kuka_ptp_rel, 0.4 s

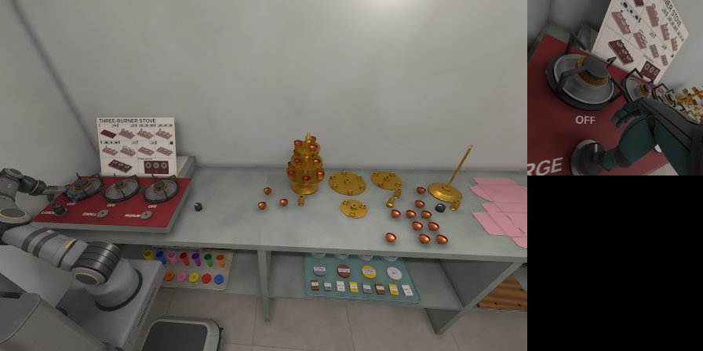R joints 89 -57 119 61 16 81 88, 375 408 978, -5 9 -99, 74 -67 -10, 51, tips 13 6 104, 18 69 105, 4 69 105. Torso joints 532. Base. Camera -296 -562 1678, 78 9 -61, 8 -100 -4

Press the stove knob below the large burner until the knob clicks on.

PTP_REL {A1 0.18, A2 1.17, A3 -0.88, A4 -1.49, A5 -0.32, A6 2.17, A7 -0.80}
GRIP(44.6)
SET_thumb({thumb_x 0.3, thumb_y 2.5, thumb_z 0.6})
